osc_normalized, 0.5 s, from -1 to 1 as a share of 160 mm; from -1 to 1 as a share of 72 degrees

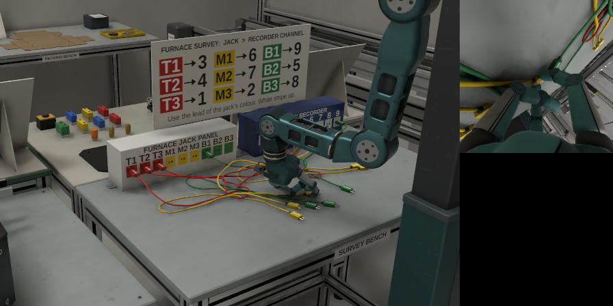R 326 4 7, -19 -67 -72, -19 -69 70, 25, tips 0 29 106, 14 8 150, -16 9 151. Base. Camera -744 1016 730, 76 -53 -39, -56 -82 3

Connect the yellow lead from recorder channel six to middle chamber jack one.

[-0.001, 0.000, 0.121, 0.000, 0.000, 0.000, 0.86, 0.000, 0.000, 0.000, 0.000, 0.000, 0.000, 0.000, 0.000, 0.000, 0.000, 0.000, 0.000]
